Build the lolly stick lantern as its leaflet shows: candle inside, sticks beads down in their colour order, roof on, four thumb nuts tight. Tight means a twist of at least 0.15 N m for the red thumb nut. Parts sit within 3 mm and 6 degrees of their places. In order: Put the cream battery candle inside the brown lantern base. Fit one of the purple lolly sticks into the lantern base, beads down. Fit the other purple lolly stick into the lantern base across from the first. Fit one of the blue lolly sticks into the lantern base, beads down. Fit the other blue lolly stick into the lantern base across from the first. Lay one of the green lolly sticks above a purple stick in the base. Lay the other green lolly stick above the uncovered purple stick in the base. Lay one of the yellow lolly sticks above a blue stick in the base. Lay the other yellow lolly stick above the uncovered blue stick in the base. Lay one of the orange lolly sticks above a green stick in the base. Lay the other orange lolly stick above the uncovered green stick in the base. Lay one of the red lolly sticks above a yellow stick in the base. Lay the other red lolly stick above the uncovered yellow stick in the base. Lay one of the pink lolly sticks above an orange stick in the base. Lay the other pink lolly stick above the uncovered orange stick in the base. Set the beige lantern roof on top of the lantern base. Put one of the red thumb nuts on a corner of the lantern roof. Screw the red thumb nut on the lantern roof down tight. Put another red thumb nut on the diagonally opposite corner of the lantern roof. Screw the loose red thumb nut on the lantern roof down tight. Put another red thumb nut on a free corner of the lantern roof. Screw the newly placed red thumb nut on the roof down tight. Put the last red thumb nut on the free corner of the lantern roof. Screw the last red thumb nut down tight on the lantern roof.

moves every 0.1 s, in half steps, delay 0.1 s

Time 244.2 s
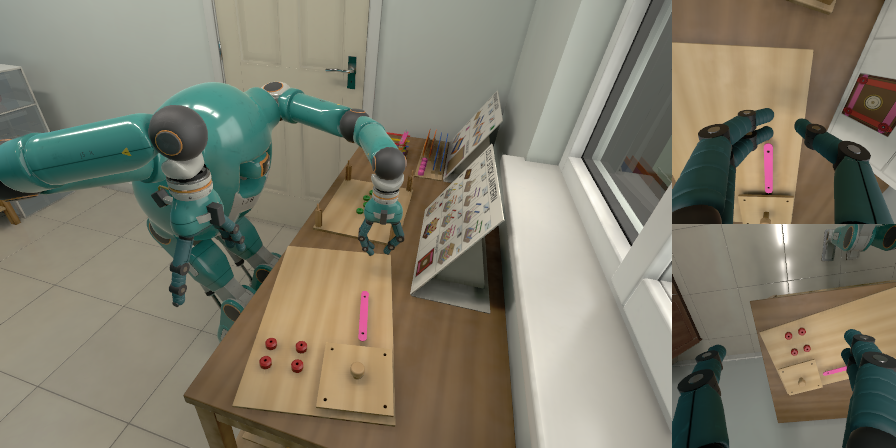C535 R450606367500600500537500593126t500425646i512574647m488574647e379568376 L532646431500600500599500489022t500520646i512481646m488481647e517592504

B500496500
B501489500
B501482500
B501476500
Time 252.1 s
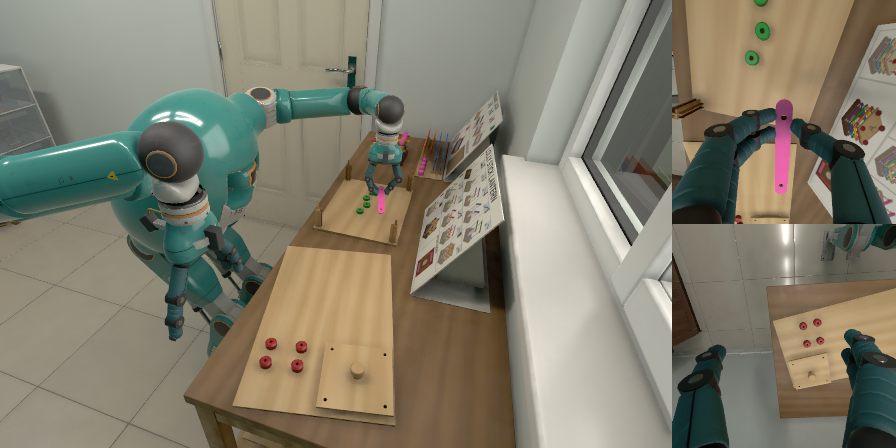C535 R453606352500600500531500595126t500425646i512574647m488574647e381568356 L539634488500600499599500488013t500515645i512485647m488485647e523589560

L514500609502504500500
L514500607502504500500
L514502607502504500500
L514500607500504500500
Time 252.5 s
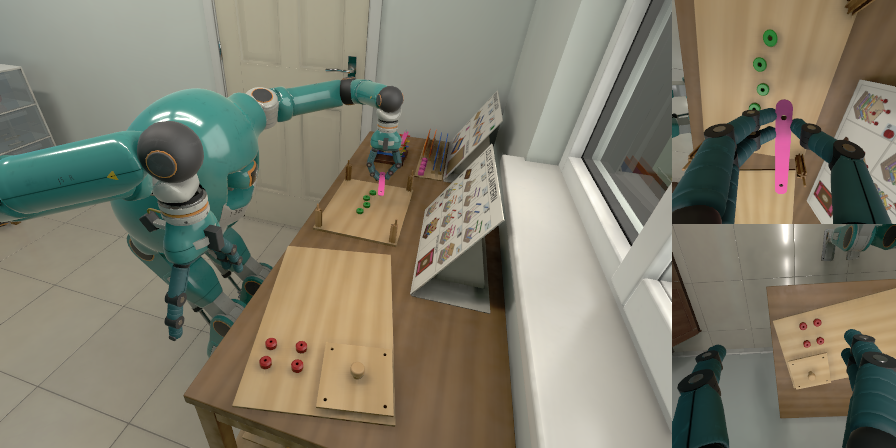C535 R453606352500600500531500595126t500425646i512574647m488574647e381568356 L542634512501600500599499484013t500515645i512485647m488485647e514587581

L514500607500504500500
L514500609502504500500
L514500609502504500500
L514500607500504500500
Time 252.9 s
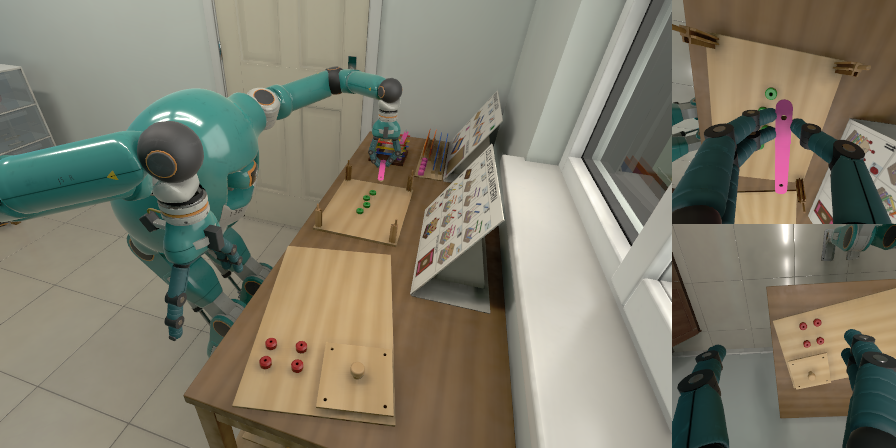C535 R453606352500600500531500595126t500425646i512574647m488574647e381568356 L545634536500600500598500481013t500515645i512485647m488485647e501582596

L514500609500504500500
L514500609500504500500
L514500607500504500500
L514500609502504498500
